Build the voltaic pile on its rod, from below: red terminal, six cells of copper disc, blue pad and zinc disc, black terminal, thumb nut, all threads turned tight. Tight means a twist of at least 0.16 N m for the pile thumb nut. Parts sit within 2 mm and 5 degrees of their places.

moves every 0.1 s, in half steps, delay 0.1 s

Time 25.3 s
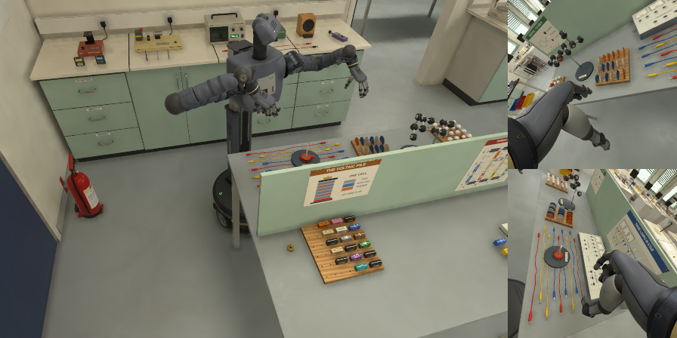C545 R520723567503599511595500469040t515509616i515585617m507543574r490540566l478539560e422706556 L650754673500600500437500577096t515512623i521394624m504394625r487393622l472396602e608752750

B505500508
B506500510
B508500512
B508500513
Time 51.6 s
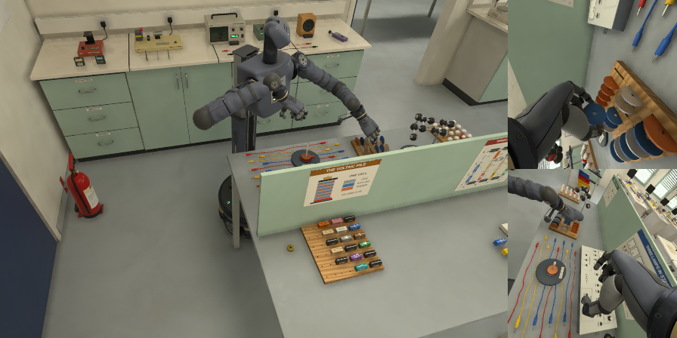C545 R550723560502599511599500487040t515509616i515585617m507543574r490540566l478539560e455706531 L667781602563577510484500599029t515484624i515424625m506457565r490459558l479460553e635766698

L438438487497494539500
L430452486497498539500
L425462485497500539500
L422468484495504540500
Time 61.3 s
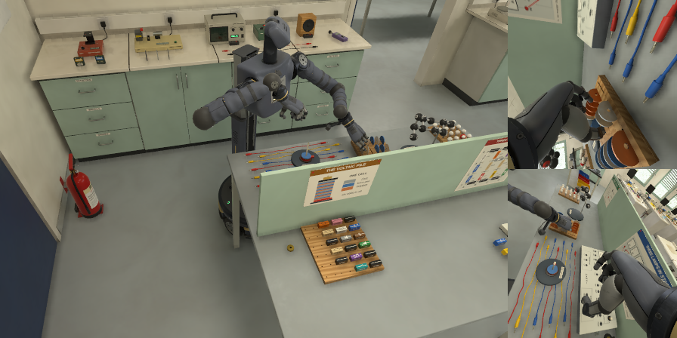C545 R550723559502599511599500487040t515509616i515585617m507543574r490540566l478539560e455706531 L655793601569572509487500599038t515490624i515417625m506457574r490460566l479461560e633769698

L500532500
L500528500499500498500
L500522500t500496500i500504500
L500514500t500495500i500505500
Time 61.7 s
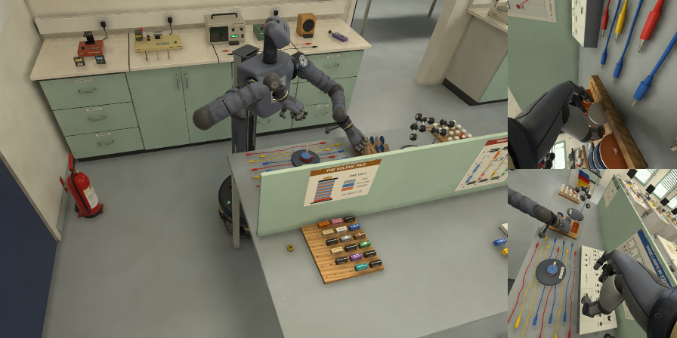C545 R550723559502599511599500487040t515509616i515585617m507543574r490540566l478539560e455706531 L656799601569572509487500599038t515490624i515417625m506457574r490460566l479461560e631771699

L500508500
L500504500t500496500i500505500
Lt500501500i500505500
Li500505500
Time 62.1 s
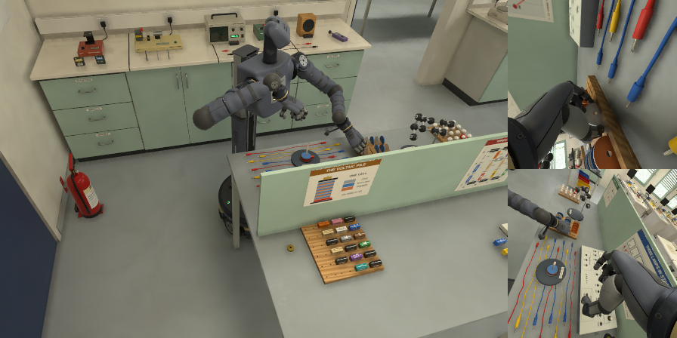C545 R550723559502599511599500487040t515509616i515585617m507543574r490540566l478539560e455706531 L655801601569572509487500599031t515486624i515422625m506457574r490460566l479461560e630772699

Lt501497500i500503500m500500499
Lt501492500i501507499m500500497r500500497l500499498
Ll501500497
Lt501492499i501508499m500500497r500500497
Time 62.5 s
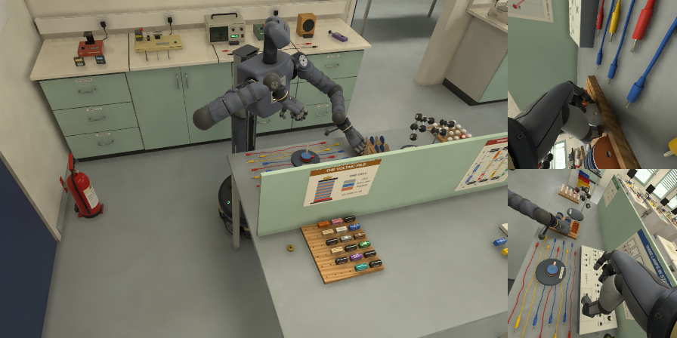C545 R550723559502599511599500487040t515509616i515585617m507543574r490540566l478539560e455706531 L655802600569572509487500599030t515486624i515424626m506457573r490460565l478461559e630772699

L500492500m500500497r500500497l501499498
L500482500i500508499m500500497r500500497l501500498
L500472500t500493499m500500497l500500498
L498464501m500500497r500500497l500500498
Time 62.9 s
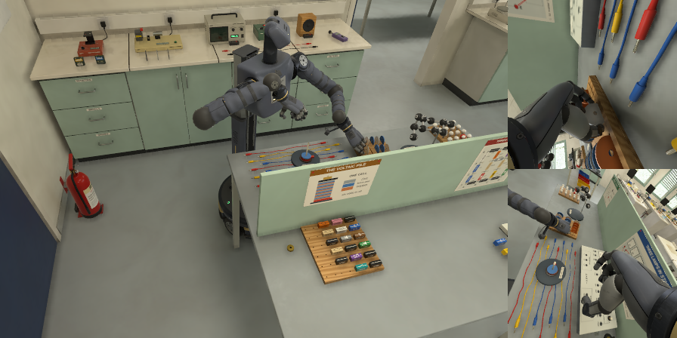C545 R550723559502599511599500487040t515509616i515585617m507543574r490540566l478539560e455706531 L656800600569572509487500599029t515485624i515424625m506457569r490460561l479460556e631771699

L498440501501498502500
L497418499501496506500i501508499m500500497r500499498l500499498
L485406494498494517500e526466465
L470410492498490529500e524466452
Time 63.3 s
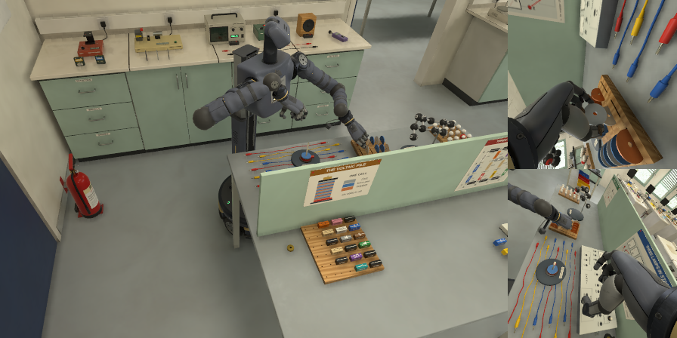C545 R550723560502599511599500487040t515509616i515585617m507543574r490540566l478539560e455706531 L655788601568573510486500599029t515485624i515425625m506457566r490460559l479460554e634768697

L456422491499492535500t499492499m500499499r500499499l500499499
L447438488497496539500
L440452488497498539500
L438460487495500540500
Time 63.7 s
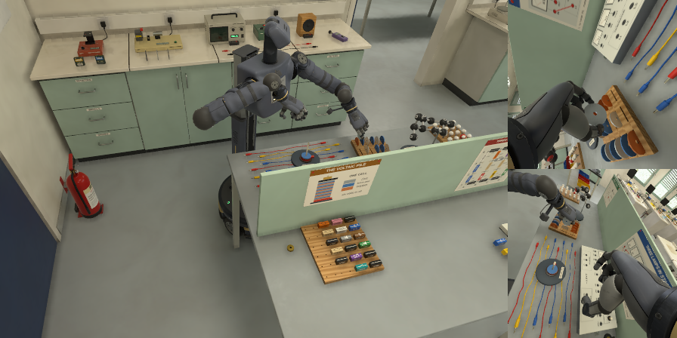C545 R550723559502599511599500487040t515509616i515585617m507543574r490540566l478539560e455706531 L646772599548587511482498598030t515485624i515425625m506456564r490459558l478459552e637762687

L435470486495504540500
L435476486497506539500
L432480485497506539500
L431484484497506539500
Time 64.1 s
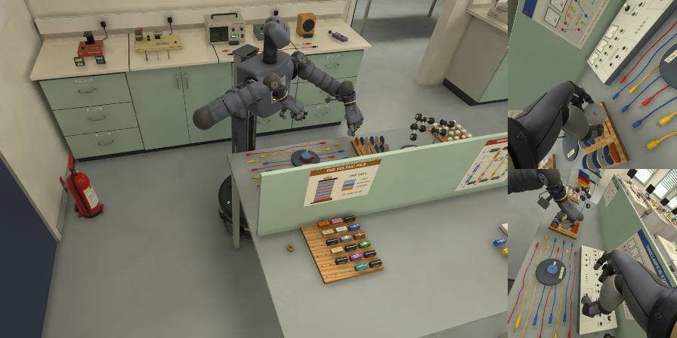C545 R550723559502599511599500487040t515509616i515585617m507543574r490540566l478539560e455706531 L631765596521597507485496599030t514485624i515425625m506456564r490459557l478459552e636762679

L431490484497508539500
L431492484496510537500
L430496486496508537500
L430500486497508539500
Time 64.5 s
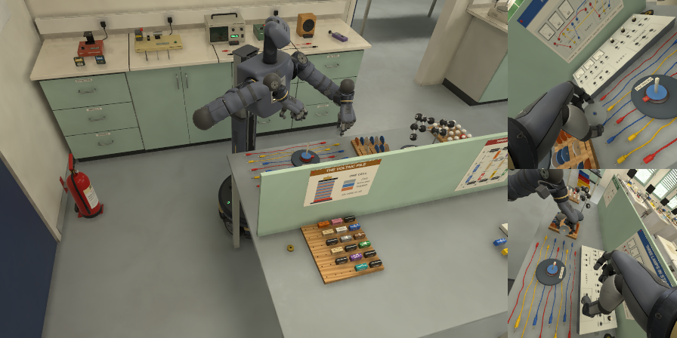C545 R550723559502599511599500487040t515509616i515585617m507543574r490540566l478539560e455706531 L615763592494600504492496600030t514485624i515425625m506456564r490459557l478459552e633766672

L429504485497508539500
L431508484497508539500
L434512484497506540500
L435516486499504539500
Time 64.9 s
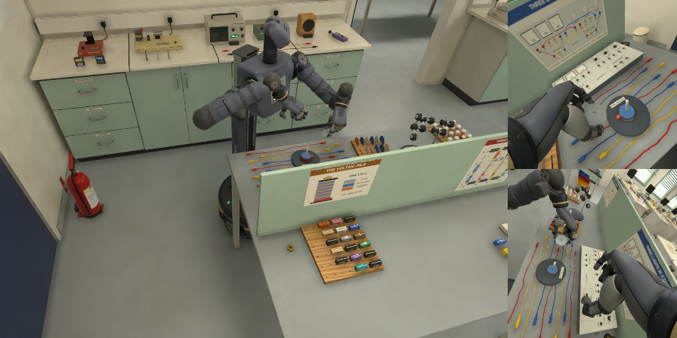C545 R550723559502599511599500487040t515509616i515585617m507543574r490540566l478539560e455706531 L599763589467594503499497600030t514485624i515425625m506456564r490459557l478459552e627773668

L438520487499502539500
L443524488497498539500
L454532492496494537500
L465538495495490532500
